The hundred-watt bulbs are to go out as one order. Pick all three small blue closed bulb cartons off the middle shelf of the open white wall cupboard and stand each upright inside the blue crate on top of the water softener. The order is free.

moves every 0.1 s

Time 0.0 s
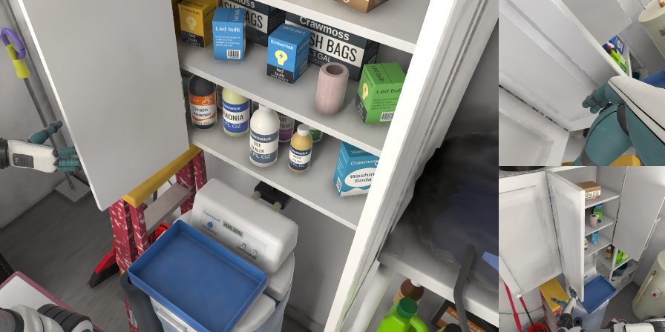C547 R402668430553524582582512444096t515488623i521606624m504606625r487607622e381637311

R501500498t500501500i500499500m500499500r500499500
R497495497500500501500t500505501i500495501m500495500r500495500
R490488497499499502500t500504501i500493501
R484480494498498503500t500507501i500493501m500495500r500495500
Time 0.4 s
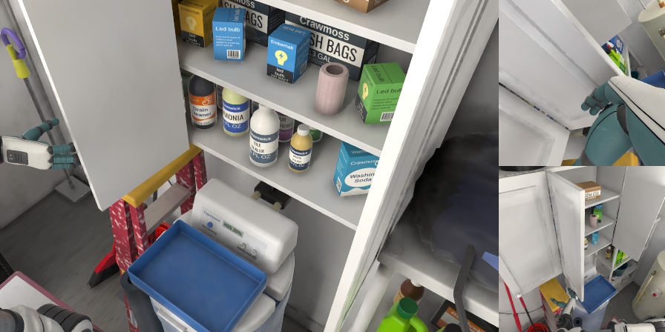C547 R399665430551526582582513444093t515492624i521599625m504602625r488602622e381637311

R479473491498498504500i500496500m500495500r500495500
R478467484498498505500t500505501i500498500m500499500
R479463475497497505500t500514501i500493501m500496500
R482462466497496504500t500500499i500501500m500498500
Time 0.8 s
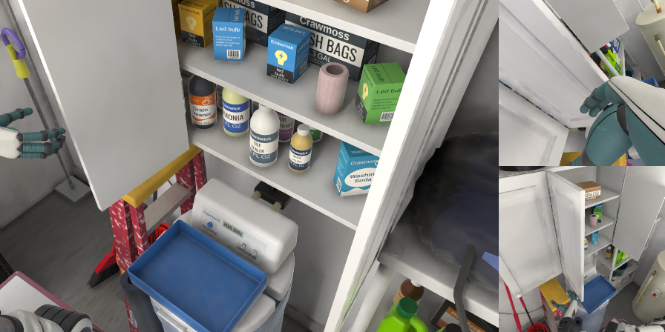C547 R390650422546533583583517447077t515503625i521593626m504598625r488598622e381639305

R486463460498496503500t500497499i500502500
R496468457498495501500
R508473454499495500500
R522477455500495499500
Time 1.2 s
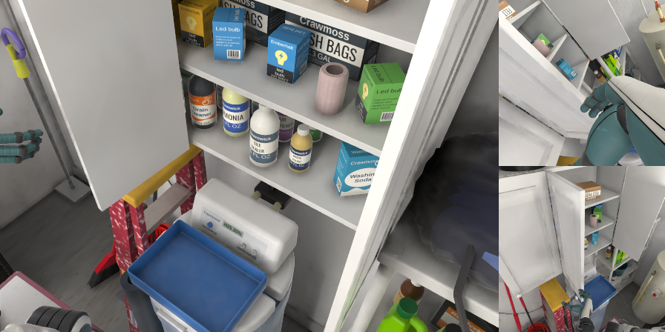C547 R390637404539536585586517453085t515497624i521597626m504597625r488598622e385645290

R534480459500495498500
R542484466500495498500
R547485468500495497500
R549488473500495497500
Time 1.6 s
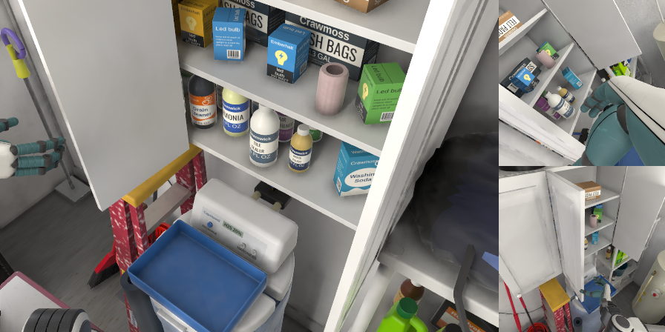C547 R408630390533535588591514460085t515497624i521597626m504597625r488598622e394655275

R551490480501495497500
R553491485501496497500
R556491488501496497500
R556492490501496497500
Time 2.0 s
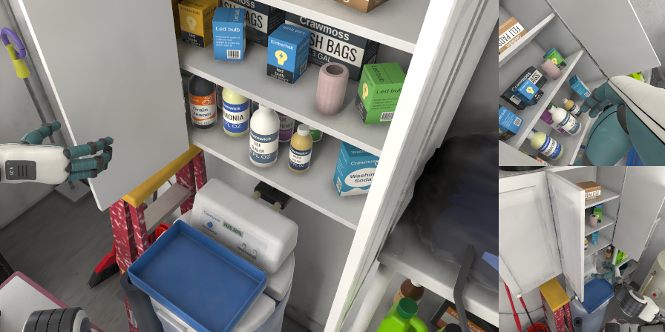C547 R431626385527533590594511467085t515497624i521597626m504597625r488598622e405662267

R556494492501496497500
R555495494501496497500e525502503
R555495495502496497500e526501504
R556495496502497497500e525501506
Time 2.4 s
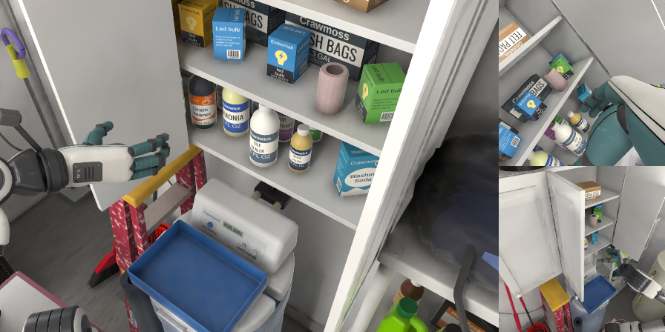C547 R455623384523531592596507474085t515497624i521597626m504597625r488598622e417667264

R556495496502497496500
R553496496502497496500
R550497497502497497500
R546498497501497497500
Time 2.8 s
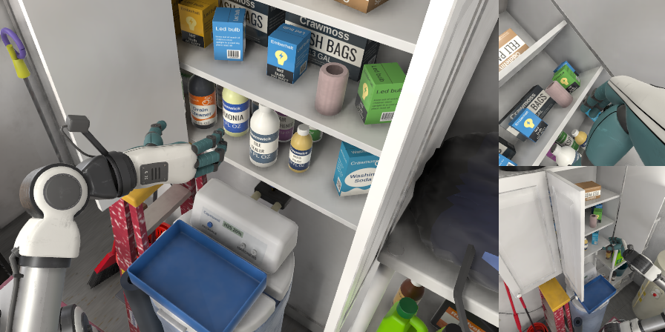C547 R478621384519528594598503479085t515497624i521597626m504597625r488598622e428671264

R541499498501498497500
R535499498502498498500
R529499498
R520499497501499499500
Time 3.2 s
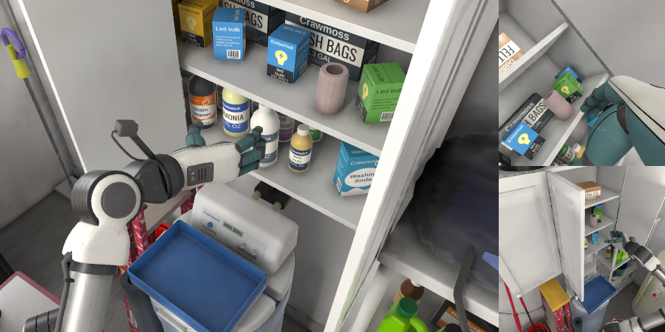C547 R492621384517526595598501482085t515497624i521597626m504597625r488598622e436673266

hold
hold
R500501498
hold
hold
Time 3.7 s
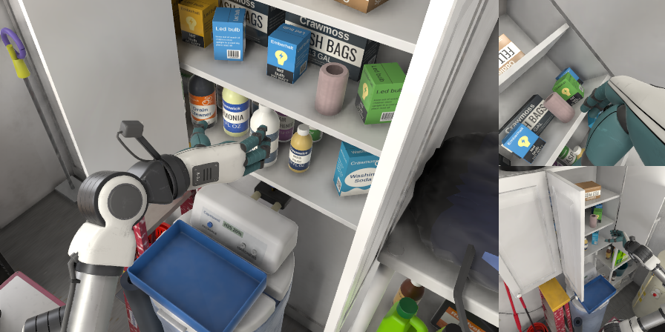C547 R493621384517526595598500482085t515497624i521597626m504597625r488598622e437674266

R502501496
Re503495506
hold
hold
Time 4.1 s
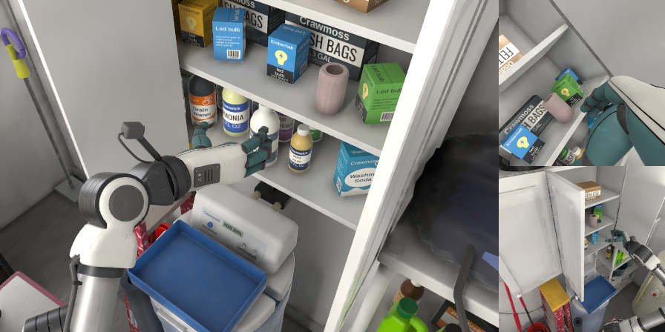C547 R493621383517526595598500482085t515497624i521597626m504597625r488598622e438674266

R500500507499499500500
R500499518497498500500
R500498528495497500500
R499498534495496501500
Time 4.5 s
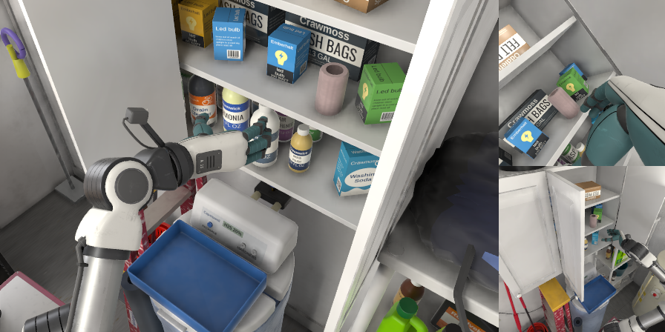C547 R493620391514530594599500485085t515497624i521597626m504597625r488598622e440670271

R499497541494495501500
R499497546494495500500
R499497549493494500500e514471549
R498497551493494500500e513472554
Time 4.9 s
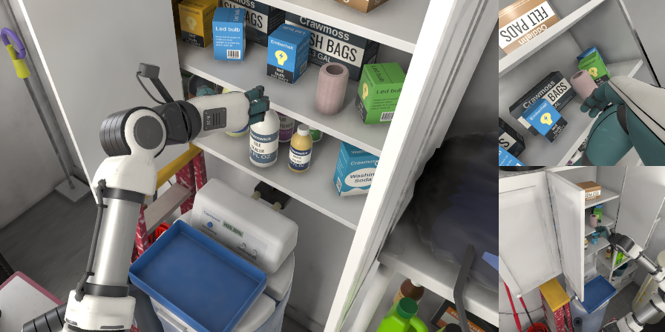C547 R492619411506539592600499493085t515497624i521597626m504597625r488598622e445660286

R498497551493495500500e509472555
R497497551493495500500
R497498547494495500500
R497498543495496500500
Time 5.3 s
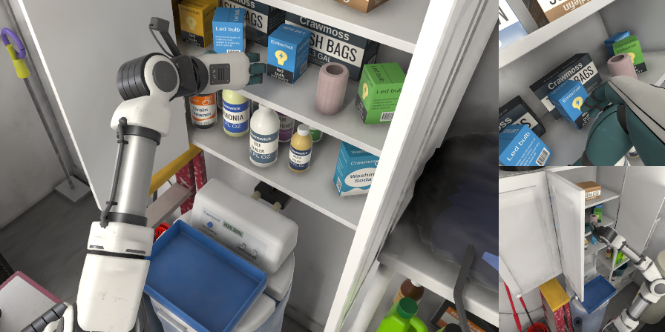C547 R490618434499549587600499502085t515497624i521597626m504597625r488598622e449651306

R497499538496497500500
R497500533496497500500
R498500528497497500500
R498500522498498500500
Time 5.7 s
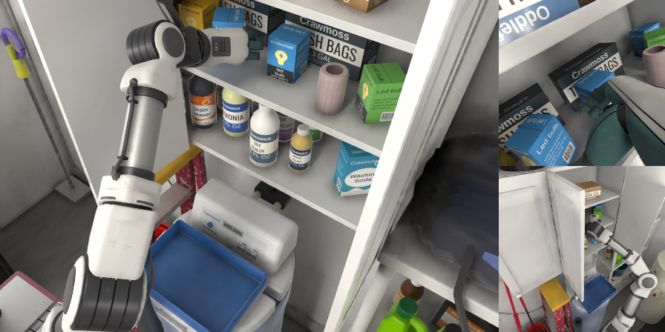C547 R488618449495555583600500507085t515497624i521597626m504597625r488598622e449647322

R499500511
hold
R501501497500500500500
hold
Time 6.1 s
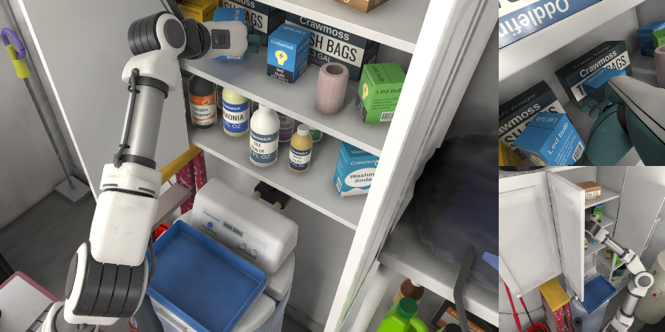C547 R488618453494556583600500507085t515497624i521597626m504597625r488598622e449646325

hold
R501500505502500500500t500499500
R502499513503501500500
R502500516
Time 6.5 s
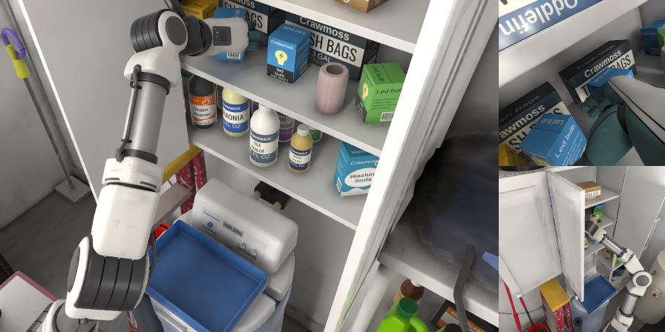C547 R488617457495554584600500507086t515496624i521597626m504597625r488598622e449645328

R502501516502501500500
R503504515
R503507515
R502508515
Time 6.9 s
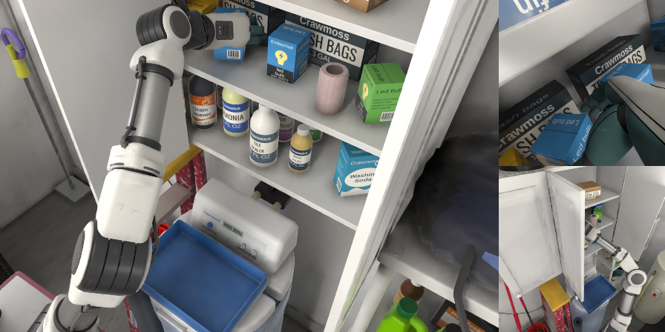C547 R489619465495553585600500506086t515496624i521597626m504597625r488598622e449645334

R502508514
R502507512
R502506509
hold
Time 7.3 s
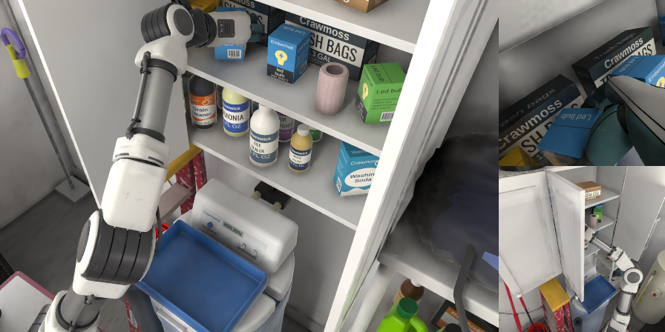C547 R490621471495553585600500506086t515496624i521597626m504597625r488598622e450645339

R501502499
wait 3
R500501497
R500501496
hold
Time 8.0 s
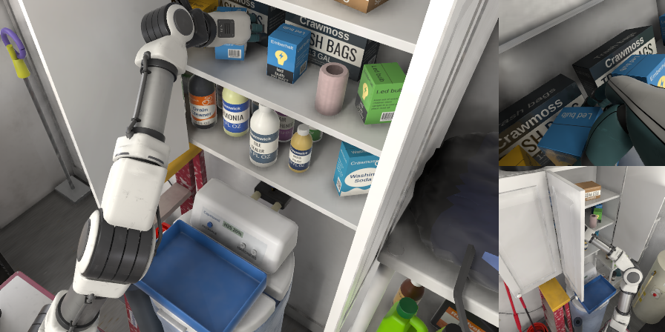C547 R490621471495553585600499506086t515496624i521597626m504597625r488598622e450645339

hold
hold
Rt500506500i500496500m500495500r500495500
hold
Rt500505500m500495500r500495500
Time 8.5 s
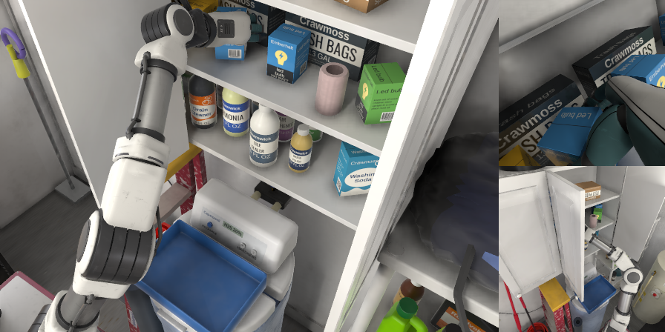C547 R490621471495553585600499506076t515501624i521593626m504593625r488593622e450645339

Rt500505500i500497500m500495500r500495500
Rt500505500i500497500m500495500r500495500
Rt500505500i500497500m500495500r500495500
Rt500505500i500497500m500495500r500495500
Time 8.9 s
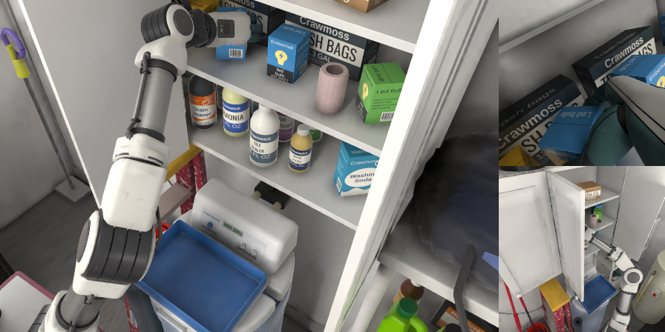C547 R490621471495553585600499506067t515507624i521590626m504587625r488587622e450645339

Rt500505500i500497500m500495500r500495500
Rt500500501i500497500m500499500r500495500
Rt500499500i500497500r500495500
Ri500497500m500501500r500501500
Rt500499500i500496500r500501500
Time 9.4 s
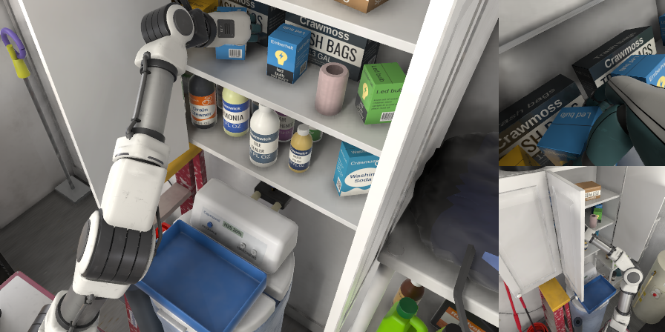C547 R490621471495553585600499506065t515506624i521586626m504586625r488583622e450645339

hold
Rt500505500i500499500m500498500
Rt501511500i500498500m500497500r500499500
Rt501514500i500496500m500496500r500498500
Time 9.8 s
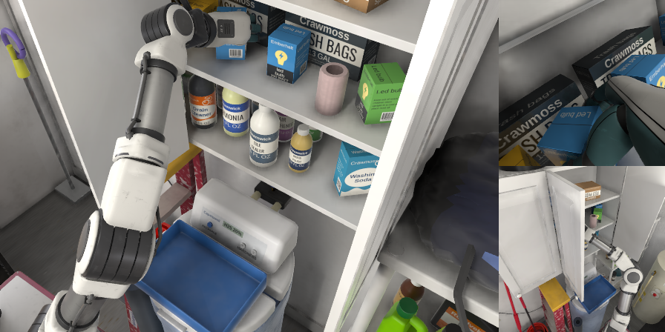C547 R490621471495553585600499506062t515508624i521586626m504585625r488584622e450645339

Ri500494500
Ri500492499m500495499
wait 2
Rt500511499i500493500
R501498496
R503493493
